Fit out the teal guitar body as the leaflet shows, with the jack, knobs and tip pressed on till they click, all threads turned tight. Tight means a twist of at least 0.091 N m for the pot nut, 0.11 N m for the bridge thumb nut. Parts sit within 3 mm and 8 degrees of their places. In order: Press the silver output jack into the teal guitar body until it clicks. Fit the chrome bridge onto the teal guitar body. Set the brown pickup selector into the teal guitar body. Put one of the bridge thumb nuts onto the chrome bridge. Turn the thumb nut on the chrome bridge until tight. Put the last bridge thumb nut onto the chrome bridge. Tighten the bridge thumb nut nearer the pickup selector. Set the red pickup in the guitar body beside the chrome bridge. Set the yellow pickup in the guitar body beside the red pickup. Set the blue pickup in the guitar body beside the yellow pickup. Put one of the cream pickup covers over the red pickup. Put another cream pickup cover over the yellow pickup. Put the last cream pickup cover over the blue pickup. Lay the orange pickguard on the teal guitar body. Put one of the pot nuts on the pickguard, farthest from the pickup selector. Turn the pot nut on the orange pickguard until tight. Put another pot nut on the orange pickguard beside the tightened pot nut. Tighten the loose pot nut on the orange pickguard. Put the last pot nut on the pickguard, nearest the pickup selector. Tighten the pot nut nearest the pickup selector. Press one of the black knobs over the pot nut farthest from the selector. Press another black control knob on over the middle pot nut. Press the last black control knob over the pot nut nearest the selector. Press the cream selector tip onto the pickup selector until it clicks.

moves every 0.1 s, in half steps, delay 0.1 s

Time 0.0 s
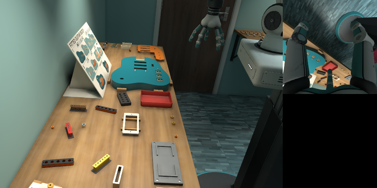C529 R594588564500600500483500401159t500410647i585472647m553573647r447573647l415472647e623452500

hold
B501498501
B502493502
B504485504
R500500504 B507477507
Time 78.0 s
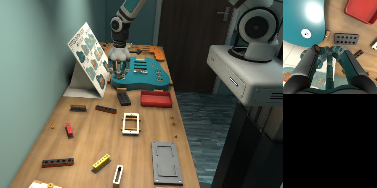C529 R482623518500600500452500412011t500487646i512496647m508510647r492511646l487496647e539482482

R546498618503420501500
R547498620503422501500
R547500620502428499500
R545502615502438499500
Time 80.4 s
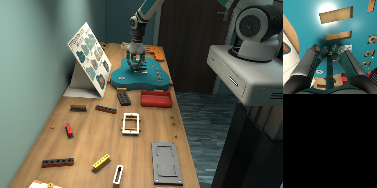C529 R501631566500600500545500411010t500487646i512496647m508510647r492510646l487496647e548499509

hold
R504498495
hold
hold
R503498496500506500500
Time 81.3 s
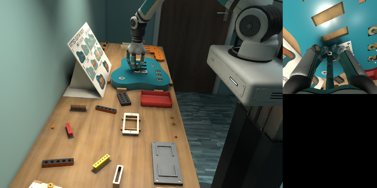C529 R501631566500600500517500401011t500486647i512495648m509508647r493511646l486496647e548498509

R503500496500608500500i491502495m491499497l510502495
R501500497500608500500t500506497m493498497
R501500497500606500500r504496497
R501500497501606502500t500505497
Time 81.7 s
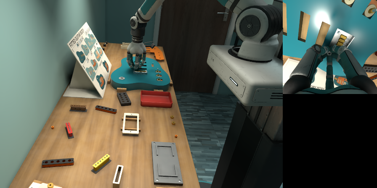C529 R501631566500600500443500418011t500486647i512496647m507510647r491511647l486495647e548498509

R501500497501608502500i492503496l510503495
R501500497500608500500i493504496m495496497
R503502496498608501500t500504498i494505496
R501500497498608501500m495494497
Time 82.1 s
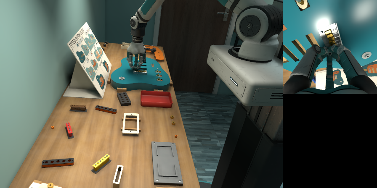C529 R501631566500600500402500482012t500487646i509493647m507512647r490512647l486495647e548498508

R502500499500606500500
R502500499500606500500l509503495
R501500497501606502500
R504500498501608502500
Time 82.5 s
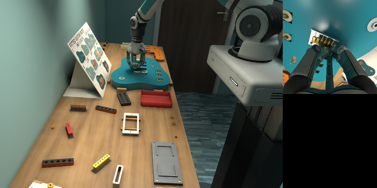C529 R501631566500600500417500556012t500488646i510494646m507512648r490512647l486496647e548498509

R504500498500608500500
R502500499500606500500
R504500498500606500500r505494497l508503496
R504500500500606500500m495493495r505494496
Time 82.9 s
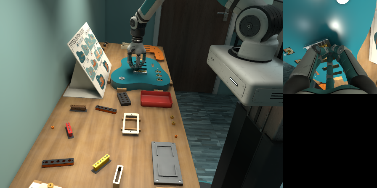C529 R501632565500600500481500598012t500488646i510494647m508512648r491512647l487496647e548498508

R504500498500606500500
R504500498500606500500m493493495l508499496
R504500498501606502500i493506496r504495497l508497496
R504500498501606502500i493507496l508494497
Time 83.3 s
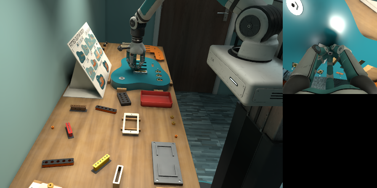C529 R501632566500600500556500583012t500487646i511493647m509511648r492512646l487501646e548499509

R504500498500606500500
R504500498500608500500
R504500498500608500500m493495496l507495498
R505500497500606500500
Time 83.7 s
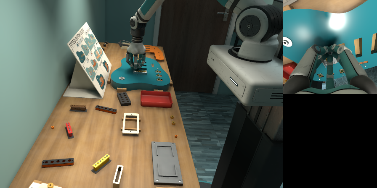C529 R501631566500600500600500510012t500487646i512493647m508511648r493512646l487498646e548499509

R503502496500606500500i492508495r501494498
R503502496501596502500
R503502496501558502500t500506497r500495498
R503502496500522500500
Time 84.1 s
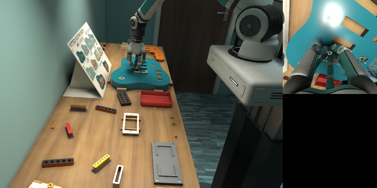C529 R501631566500600500585500447011t500486647i512494648m507511647r494512646l487496647e548498509

hold
Rm496495497r500495499l508499497
R503500496t500504498i494504497m497496498r500497499l505500498
R503496496t500501499i498501499m499499499r500499499l502500499
R503494496500488500500t500499500i501500500m500501500r500501500l500500499
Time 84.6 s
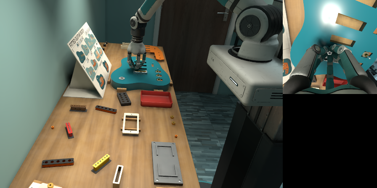C529 R501631566500600500579500439012t500486647i512494648m507511647r492511646l487495648e548498509

R503494496500450500500l500499500
R503494496500414500500i501500500m501501500r500501500l499499500
R503496496500398500500t500500499
R502498499500394500500t500498500i502499499m502502500r498502500l497499500
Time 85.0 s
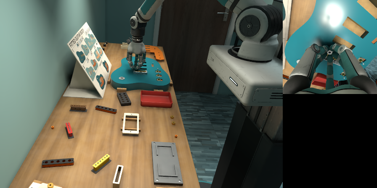C529 R501631565500600500597500477015t500484647i515493648m508512648r492512646l486494648e548498508

R502498499500394500500t500497500r499502500
R502498499500394500500t500498500r500501500l498500500
R502498499501394502500t500500499i502500500m501502500
R502498499500394500500i501501499m501501499r499500500l500500499
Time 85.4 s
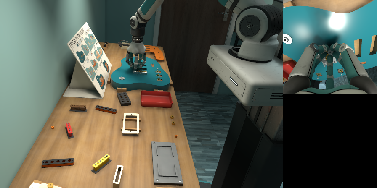C529 R501631565500600500590500544019t500481647i516492647m509514648r491514646l483494647e548498508

R502498499500394500500t500501500l500500499
R501498497500394500500
R504498498500394500500i500501500m501500500
R502498499500394500500
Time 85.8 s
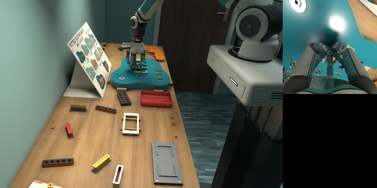C529 R501631565500600500523500597019t500482647i517493646m510515647r490514646l483494646e548498508

R502498499500394500500
R502498499500394500500
R504498498500394500500
R504498498500394500500
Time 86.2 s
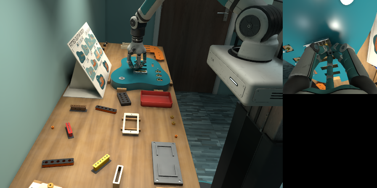C529 R501631566500600500448500586019t500483647i517494647m510514647r490514646l483494646e548498509

R501496497500394500500
R501496497500394500500
R501498497500394500500
R502498499500394500500
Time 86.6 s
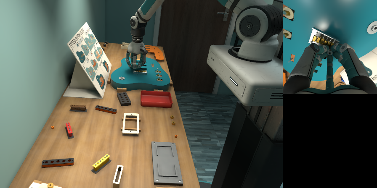C529 R501631565500600500406500534020t500483647i517494647m510514647r490514646l483494646e548498508

R502498499500394500500
R504498498501394502500
R504498498501394502500
R502498499502394499500
